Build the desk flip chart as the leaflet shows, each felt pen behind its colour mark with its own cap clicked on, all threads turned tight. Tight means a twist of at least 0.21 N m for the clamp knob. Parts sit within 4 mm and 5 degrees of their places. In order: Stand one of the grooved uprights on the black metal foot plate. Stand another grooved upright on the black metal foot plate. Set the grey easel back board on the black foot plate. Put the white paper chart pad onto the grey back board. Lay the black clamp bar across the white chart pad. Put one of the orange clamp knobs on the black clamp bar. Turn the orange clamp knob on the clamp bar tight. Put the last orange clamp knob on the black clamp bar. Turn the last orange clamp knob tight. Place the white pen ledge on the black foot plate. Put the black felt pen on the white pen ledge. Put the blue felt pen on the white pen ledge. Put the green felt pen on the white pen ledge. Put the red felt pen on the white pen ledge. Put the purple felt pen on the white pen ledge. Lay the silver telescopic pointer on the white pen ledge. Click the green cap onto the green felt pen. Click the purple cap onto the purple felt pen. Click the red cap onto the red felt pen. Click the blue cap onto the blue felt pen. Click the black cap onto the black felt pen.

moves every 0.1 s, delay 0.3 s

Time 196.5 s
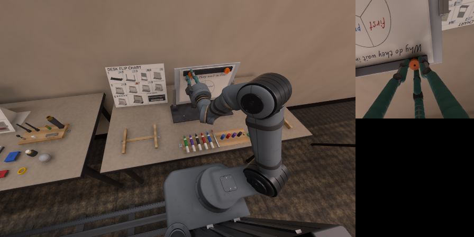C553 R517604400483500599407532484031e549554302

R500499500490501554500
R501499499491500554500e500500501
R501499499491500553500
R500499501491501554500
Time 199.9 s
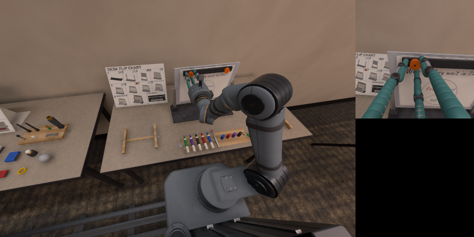C553 R516603400483500599562423510038e548554301

R500500500509500450500
R500500500509501450500
R500500500509501449500
R499500500509500449500
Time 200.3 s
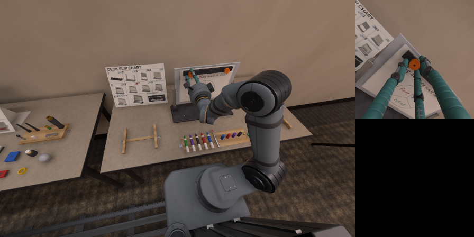C553 R516603400483500599480402496038e548553303

R501500500509500450500
R501500500509500450500e501500499
R500500500509500449500
R500500500509500449500e501500499
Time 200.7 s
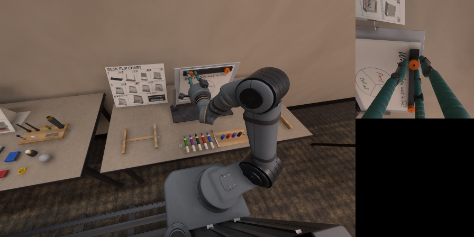C553 R516603400483500599423437487038e547553305

R499500501508500450500
R500500500506500462500
R500500500503500482500
hold
